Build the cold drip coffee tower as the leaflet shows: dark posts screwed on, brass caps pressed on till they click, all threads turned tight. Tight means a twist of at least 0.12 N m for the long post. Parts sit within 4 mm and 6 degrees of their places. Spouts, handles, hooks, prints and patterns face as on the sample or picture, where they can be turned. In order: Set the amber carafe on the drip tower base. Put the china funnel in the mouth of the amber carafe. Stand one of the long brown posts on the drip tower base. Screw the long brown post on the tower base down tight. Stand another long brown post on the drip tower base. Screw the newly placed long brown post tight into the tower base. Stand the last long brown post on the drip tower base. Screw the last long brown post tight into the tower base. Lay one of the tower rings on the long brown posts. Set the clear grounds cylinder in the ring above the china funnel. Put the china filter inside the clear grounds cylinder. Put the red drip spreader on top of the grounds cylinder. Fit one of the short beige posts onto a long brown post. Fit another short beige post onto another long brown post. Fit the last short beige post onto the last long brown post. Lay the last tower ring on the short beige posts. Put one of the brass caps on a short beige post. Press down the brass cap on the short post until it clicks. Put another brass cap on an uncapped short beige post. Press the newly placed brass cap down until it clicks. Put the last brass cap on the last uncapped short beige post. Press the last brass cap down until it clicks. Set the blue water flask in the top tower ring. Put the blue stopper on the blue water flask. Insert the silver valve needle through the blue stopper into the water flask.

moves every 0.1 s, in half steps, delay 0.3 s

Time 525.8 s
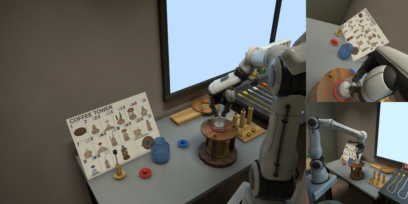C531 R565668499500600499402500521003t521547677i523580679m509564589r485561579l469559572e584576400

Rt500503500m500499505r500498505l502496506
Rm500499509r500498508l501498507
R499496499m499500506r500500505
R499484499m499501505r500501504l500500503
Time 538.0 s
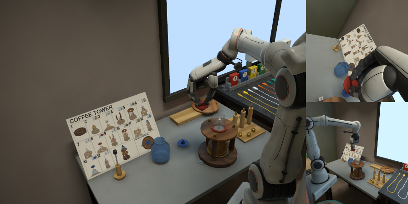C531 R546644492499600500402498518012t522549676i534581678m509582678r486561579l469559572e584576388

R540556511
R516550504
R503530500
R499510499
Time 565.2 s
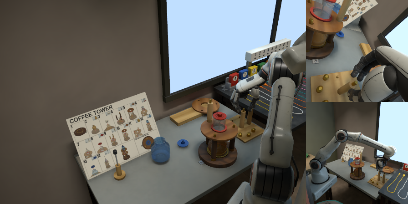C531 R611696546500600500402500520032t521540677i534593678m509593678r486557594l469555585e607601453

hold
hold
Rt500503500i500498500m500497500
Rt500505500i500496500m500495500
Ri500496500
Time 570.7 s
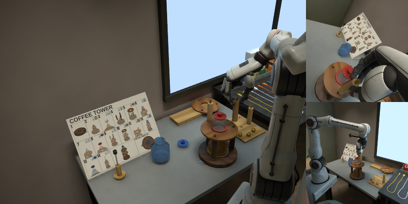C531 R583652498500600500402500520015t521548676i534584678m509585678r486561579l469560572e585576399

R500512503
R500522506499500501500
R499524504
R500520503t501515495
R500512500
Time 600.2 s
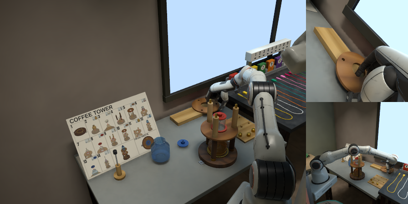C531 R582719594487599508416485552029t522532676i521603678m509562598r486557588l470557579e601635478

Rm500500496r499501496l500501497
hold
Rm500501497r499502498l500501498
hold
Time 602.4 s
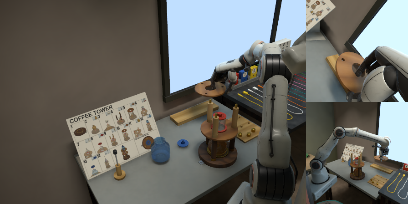C531 R582672565488599509416485552030t522532676i522603678m509564589r486560580l469559572e596593447

R497422415
R494426412
R494432410497500500500
R494440407
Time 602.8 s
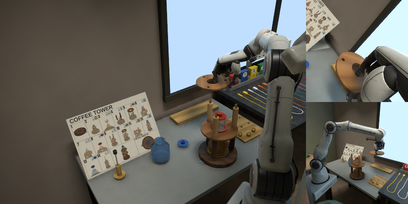C531 R581654549488599509416485552030t522532676i522603678m509564589r486560580l469559572e593583431

R495448402
R494456395
R494468393
R495482391
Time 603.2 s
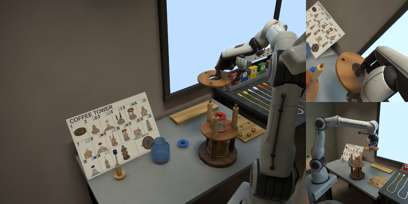C531 R580640530489599509416485553030t522532676i522603678m509564589r486560580l469559572e589577412

R494496395
R495520405
R497542426
R498554459
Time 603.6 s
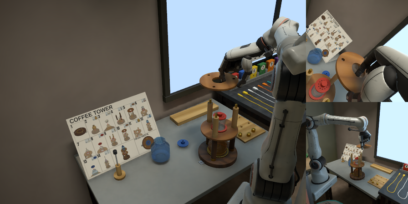C531 R579633507488599510416485552030t522532676i522603678m509564589r486560580l469559572e582576391

R499550484
R500530500
R500508500499500501500
hold
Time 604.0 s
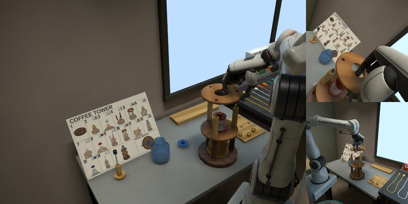C531 R578641491488599509416485552030t522532676i522603678m509564589r486560580l469559572e576578378

hold
hold
hold
R499500501
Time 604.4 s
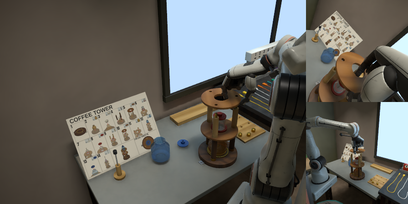C531 R578645491488599508416485553030t522532676i522603678m509564589r486560580l469559572e576578378

R500502503
hold
hold
hold
R501512496501500501500
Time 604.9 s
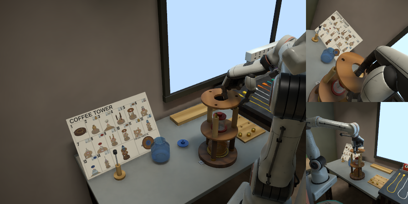C531 R578645491488599508416486553030t522532676i522603678m509564589r486560580l469559572e576578379

R503524494503498503500
R504526496
R501520499
R500510500
R500502500
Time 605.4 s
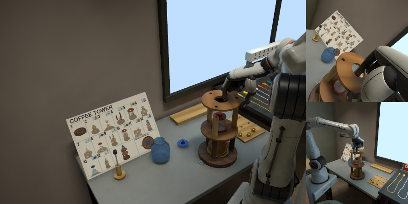C531 R579648490487599509416484552030t522532676i522603678m509564589r486560580l469559572e576578379

hold
hold
R499500499
R499502499
R500504500500500503500
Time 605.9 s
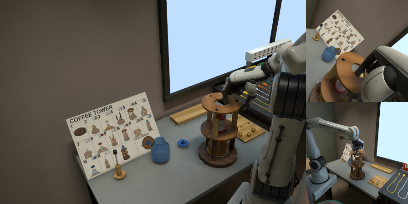C531 R579651490487599509416484552030t522532676i522603678m509564589r486560580l469559572e576578379

R500506500
R500508500t502517497
R500508500
R500508500
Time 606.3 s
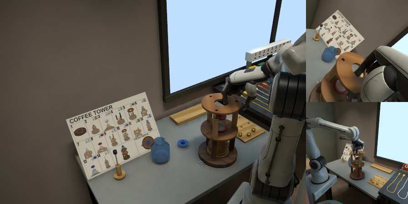C531 R579652490486599509416483552030t522532676i522603678m509564589r486560580l469559572e576578379

R500510500
R500510500
R499508499
R499508499
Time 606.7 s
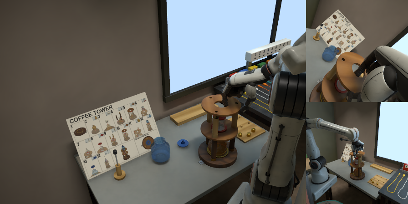C531 R579654490486599509416483552030t522532676i522603678m509564589r486560580l469559572e576577380

R500508500
R500510500
R500510500
R500508500
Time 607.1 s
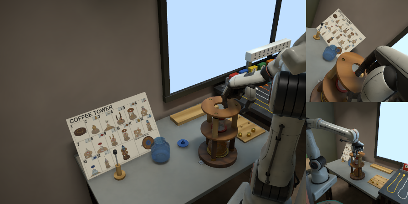C531 R579656490486599509416483552030t522532676i522603678m509564589r486560580l469559572e577577380

R500508500
R500498500
hold
hold
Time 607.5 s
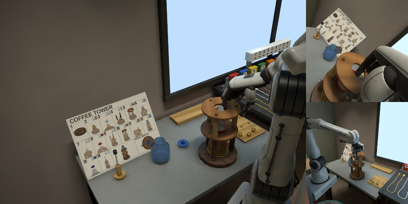C531 R579658490486599509416483552030t522532676i522603678m509564589r486560580l469559572e577577381

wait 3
R500500500500500500500t501513498i501487498
Rt500504500i500496500
Rt500499500i500501500
Rt500499500i500501500
Rt500498500i500501500
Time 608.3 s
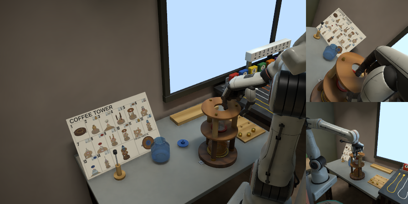C531 R579658490486599509416484552031t522531676i522603678m509564589r486560580l469559572e577577381

Rt500498500i500502500
Rt500493500i500506500m500499503r500499502l500499502
Rt500491500i500508500m500499508l501497504
Rt500493500i500505500m500499508r500498508l501497507
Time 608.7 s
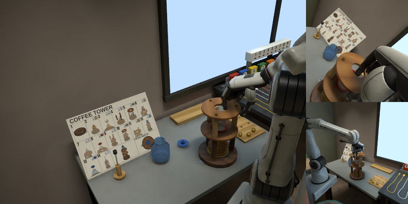C531 R579658490486599509416483552034t522529677i521605678m509564589r486560580l469559572e577577381

Rm500500509r500499506l500499504
Rm500499508r500499504l500499503
Rt499500500r500500503l501500502
Rm500500503l501500502
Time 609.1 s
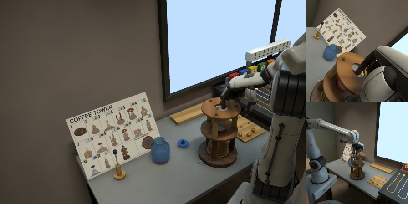C531 R579658490486599509416483552046t522521677i521612678m509562598r486558586l469556578e577577381

Rr500500503l501500502
Rr500500503l500500502
Rm500500501l500500503
Rr500499502
R499496499r500499502l501500502
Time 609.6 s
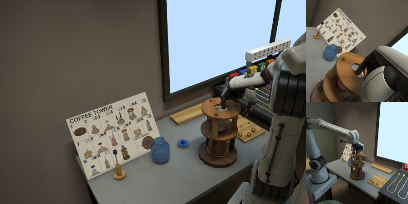C531 R579658490486599509416483552046t521520677i521612678m509562605r486558591l470556582e577577381

R499482499
R500468500
R501460501
R500462500
R500476500
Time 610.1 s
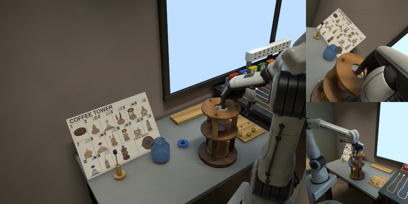C531 R579657490486599509416483552046t521520677i521612678m509562606r486557594l470556585e577577380

hold
hold
hold
hold
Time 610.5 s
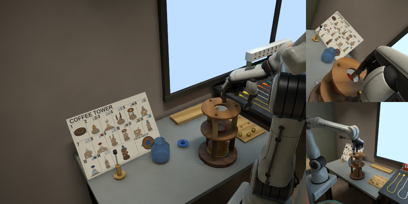C531 R579649490486599509416483552046t521520677i521612678m509562606r486557594l470556585e576578379

Rt500499500i500503500m500500501
Rt500490502i503512502m499502519
Rt500478501i506525501m498518548
Rt501474500i508525500m499561565
Rt500475497i509521497m501573547
Ri506512497m502562519
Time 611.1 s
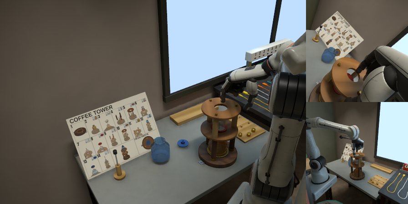C531 R579649490486599509416483552057t521514678i523622680m508562619r486557594l470556585e576578379

Rm501532502
hold
hold
hold
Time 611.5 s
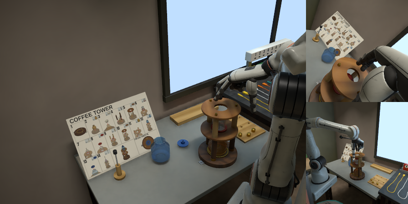C531 R579649490486599509416483552137t521485675i533648677m509641678r486557594l470556585e576578379

Rm500501500
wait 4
R517494517t500509501i500492501m500495500
R536490538t500515501i500486501m500489500
R554492556499500499500t500515501i500486501m500487500
R562498565497500497500t500513500i501488500m500487500
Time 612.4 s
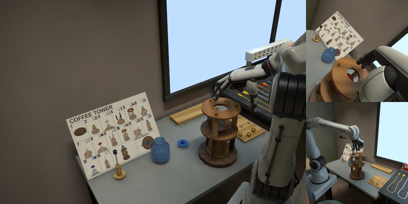C531 R579649490486599509416483552137t521484675i533649677m509649678r486557594l470556585e576578379

R567510569497500494500t500513500i501488500m500488500
R567528569499500493500t500514500i500488500m500488500
R561548566499500493500t500513500i500488500m500488500
R555562561499502493500t500511500i500488500m500488500
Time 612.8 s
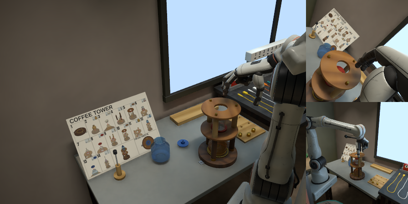C531 R590648501487599508416485552110t521502677i533632678m509635678r486557594l470556585e582576393

R551572554499502493500t500510500i500488500m500488500
R545580548500500494500t500509500i500488500m500488500
R540588542500500494500t500508500i500488500m500488500
R536590538499500493500t500509500i500488500m500488500
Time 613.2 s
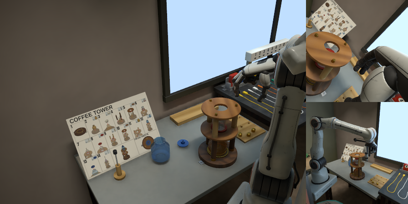C531 R604657516491599505415490552077t521519677i534616678m509619678r486557594l470556585e592577411

R534592537499500493500t500509500i500488500m500488500
R533592535501502493500t500509500i500495500m500489500
R533592535501502493500t500509500i500496500m500495500
R531590534499500493500t500503500i500498500m500496500
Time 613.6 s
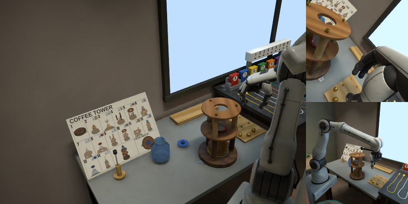C531 R613676525494600502415494552051t521530677i534600678m509603678r486557594l470556585e600582426

R527588530500500494500t500503500
R520582523t500503499i500497499m500497499r500500499l500500499
R511568511503500497500t500502500i500499500m501500500r499500500l500499500
R503550503
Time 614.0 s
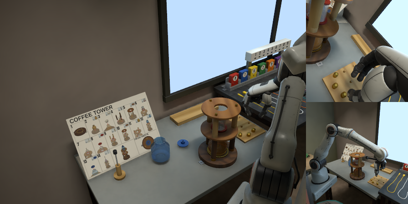C531 R621696533498600499415499553032t521540677i534592678m508593678r486557594l470556585e608590439

R499528499i500501500
R497508497
Rl500501500
hold
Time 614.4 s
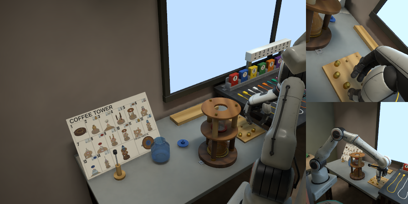C531 R625712537499600499415500553028t521541677i534591678m509591678r486557594l470555585e612597446

hold
Rl501500500
Rr501500500
R497498497
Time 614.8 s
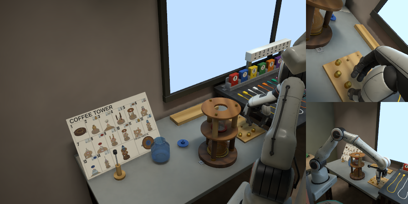C531 R625713537500600500415500553029t521541677i534591678m509592678r485557594l470556585e612597446

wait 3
R496516496
R493534493
R494538494
R497530497
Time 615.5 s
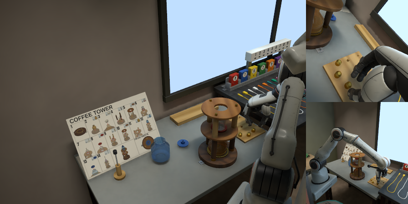C531 R624713536500600500415500553029t521541677i534591678m509592678r486557594l470556585e612596446

R499518499
hold
hold
hold
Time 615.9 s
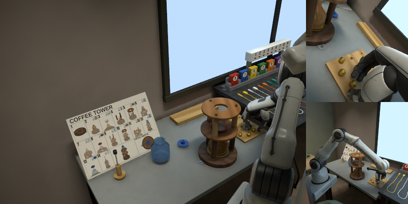C531 R623720536500600500415500553029t521541677i534591678m509592678r486557594l470556585e613598448

hold
Rt500505500i500496500m500495500
R499500496
Rt500505500i500496500m499495500
Rt500505500i500496500m500495500
Ri500496500m500495500
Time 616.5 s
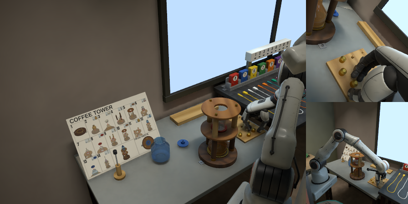C531 R623721536500600500415500553027t521543677i534590678m509591678r486557594l470556585e613599448

Rt500505500i500496500m500495500
Rt500500499i500496500m500500499
Ri500496500m500501499
Rt500502499i499500500m500498499
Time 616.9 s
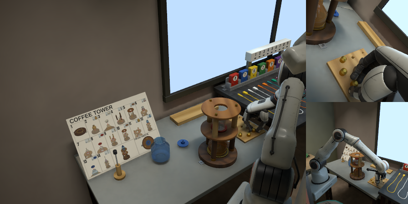C531 R623721535500600500415500553015t522548677i534585678m509584678r486557594l470556585e613599448

Rt500508498i499500499m500496499r500500499l500500499
Rt501512498i499498499m499494499r500500496l500500496
Ri500496499l501500496
Rm500494498r500500496l501501496
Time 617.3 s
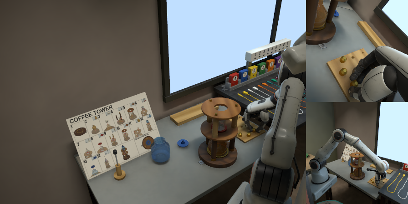C531 R623721535500600500415500553015t521547676i534581678m509584678r486557594l470556585e613599448

Rr499500496l501501496
R500496500m500494497r499500496
R499474499t500510497r500501496l500501497
R496446499r500501496l500501497
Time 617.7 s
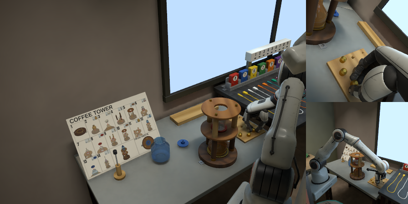C531 R623721535500600500415500553012t522550677i534582678m509584679r486557590l470556581e613599448

R484422493t499511496i499496498m500493497r500501496l500501497
R472412489i499495498r500501496l500501497
R460404486t500512496l500501497
R455404483m499492497r499502498l500501498
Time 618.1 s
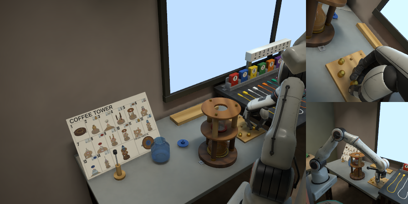C531 R623716535500600500415500553011t522550677i534582678m509583678r486558584l470558576e612596446

R453400482
R453398485r499502499
R455398483
R455402483
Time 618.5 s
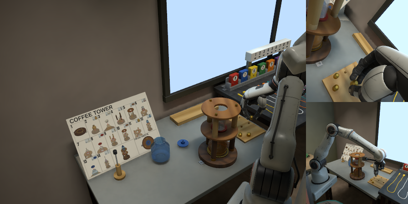C531 R615696533500600501415500553011t522550676i534581677m509583678r486559580l469559573e604588436

R452402483499502501500
R449402483
R448406482
R443408480
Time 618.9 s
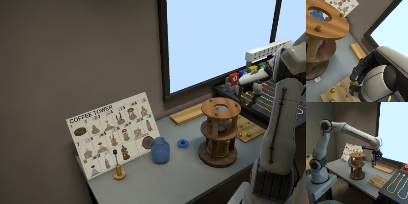C531 R606674529500600501415500553011t522550676i534581677m509583678r485560580l469559572e597581425

R438412478
R433418476
R426426475
R416436471
